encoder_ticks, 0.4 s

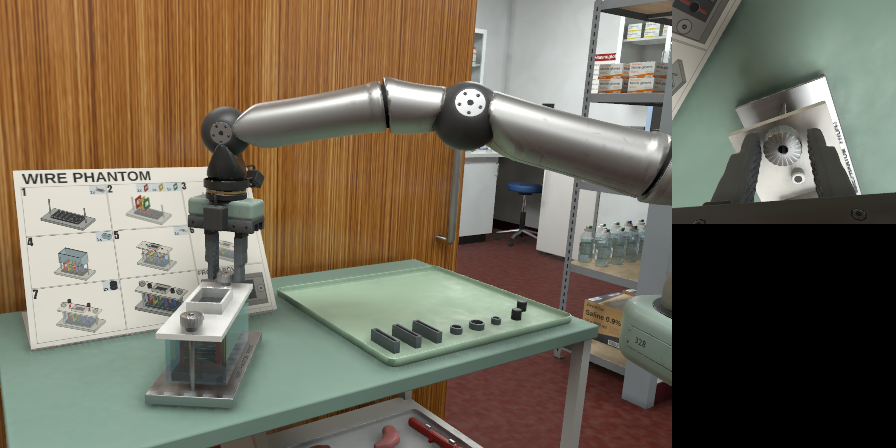R joints 29 69 26 35 -25 79 105, 715 -268 981, 0 0 -100, -87 49 0, 35. Torso joints 590. Base. Camera 739 643 1242, -21 -96 -19, -98 21 4
2379,2838,2346,2447,1762,2942,3247,35,590,0,0,2048

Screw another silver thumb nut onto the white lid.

2399,2856,2431,2435,1685,2962,2701,35,591,0,0,2048
